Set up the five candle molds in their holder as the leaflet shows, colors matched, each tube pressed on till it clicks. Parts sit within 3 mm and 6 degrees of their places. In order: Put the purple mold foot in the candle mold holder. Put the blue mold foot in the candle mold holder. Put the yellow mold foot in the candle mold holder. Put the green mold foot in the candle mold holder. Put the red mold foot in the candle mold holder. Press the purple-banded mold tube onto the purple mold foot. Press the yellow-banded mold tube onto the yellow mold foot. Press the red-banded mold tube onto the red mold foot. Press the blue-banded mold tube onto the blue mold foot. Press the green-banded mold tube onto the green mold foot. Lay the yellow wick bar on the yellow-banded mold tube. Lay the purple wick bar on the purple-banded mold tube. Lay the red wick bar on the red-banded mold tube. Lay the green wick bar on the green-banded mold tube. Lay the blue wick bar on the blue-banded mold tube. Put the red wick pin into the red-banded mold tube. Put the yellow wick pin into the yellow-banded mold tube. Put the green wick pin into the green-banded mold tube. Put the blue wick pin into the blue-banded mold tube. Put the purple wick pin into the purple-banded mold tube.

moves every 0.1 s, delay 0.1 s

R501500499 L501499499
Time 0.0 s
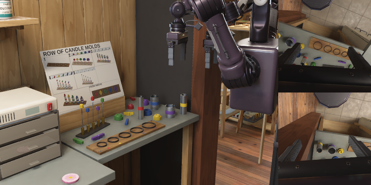C517 R588591660500600500451500413110e664511691 L541576612500600500451500413110e557513538

R501498499 L501498499
R501493499e499493500 L501493499e499493501
R501486500e499486500 L501487500e499486501
R501481500e499481500 L501481500e499481501
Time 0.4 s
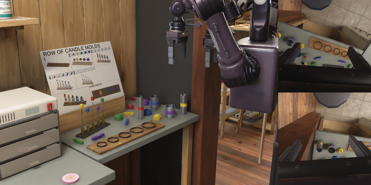C517 R588588660500600500451500413110e664510691 L541574612500600500451500413110e557512538

R502476499e500479498 L502476499e501479502
R501474499e500478498 L502474499e502478502
R501476499e500479498 L501476499e502478502
R501480499e499479500 L500480499e500480501
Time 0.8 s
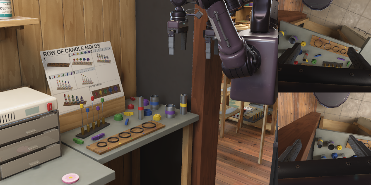C517 R588578660500600500451500413110e664502690 L541564612500600500451500413110e558503538

R501481500e498479500 L501481500e498480501
R501479500e499479500 L501479500e499479501
R501478499e499479499 L501478499e500479501
R501479499e499479500 L501479499e500480501
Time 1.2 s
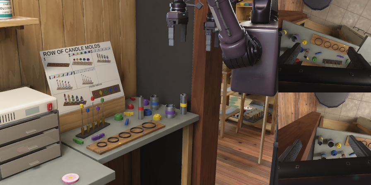C517 R588569660500600500451500413110e664493690 L541555612500600500451500413110e558494538

R501480499e498479500 L502480499e499480501
R501480499e498479500 L501480499e499480501
R501480499e498479500 L501480499e499480501
R501480500e499479500 L501480500e499480501
